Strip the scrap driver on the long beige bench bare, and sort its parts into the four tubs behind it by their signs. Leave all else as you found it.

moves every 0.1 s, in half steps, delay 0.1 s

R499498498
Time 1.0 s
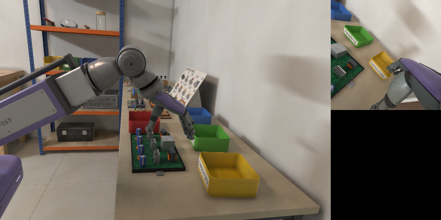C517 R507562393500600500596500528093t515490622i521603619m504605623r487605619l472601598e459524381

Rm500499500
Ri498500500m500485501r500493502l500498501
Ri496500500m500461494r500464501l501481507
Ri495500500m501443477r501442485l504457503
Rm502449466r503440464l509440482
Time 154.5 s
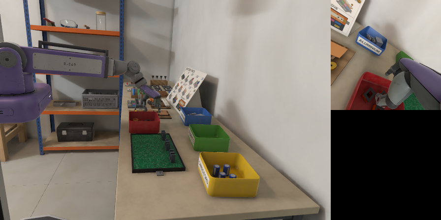C517 R492581520499600500600501494031t515513622i515583623m506536584r492530574l482532567e444528504

R559474480500462500500r499501503l500500503
R558478478502462499500
R554484478501462497500
R550488475501462497500
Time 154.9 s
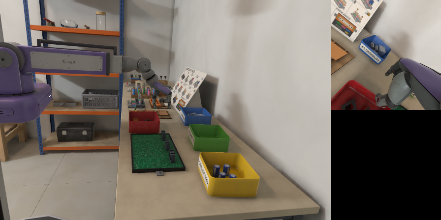C517 R503576516499600500598501518031t515513622i515582623m506536586r491531578l481532570e454525498

R545490473500462500500
R541492473500462500500
R536494472500462500500
R530496468500462500500
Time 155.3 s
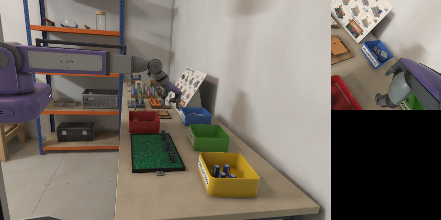C517 R513574511499600500589500545031t515513622i515582623m506536586r491531578l481532570e466524489

R522496465502462499500
R515498463502460499500
R508500462500460500500
R502502462500462500500
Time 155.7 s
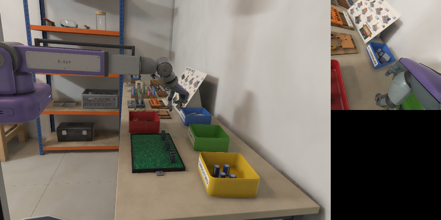C517 R519574505500600500573500568031t515513622i515582623m506536586r491531578l481532570e476523478

R495502461500462500500
R489502457500462500500
R484504455500462500500
R479508455500462500500
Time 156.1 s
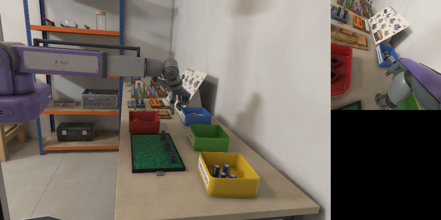C517 R518575496500600500551500586031t515513622i515582623m506536586r491531578l481532570e482524468

R475510454500462500500
R470514454500462500500
R468518453498462501500
R466524454498462501500
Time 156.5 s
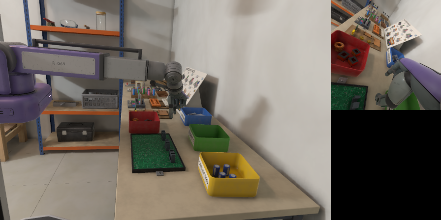C517 R513577487501600501525499597031t515513622i515582623m506536586r491531578l481532570e484526458

R467532457499462503500
R471542462499462503500
R480554473500466500500
R487560484500472500500
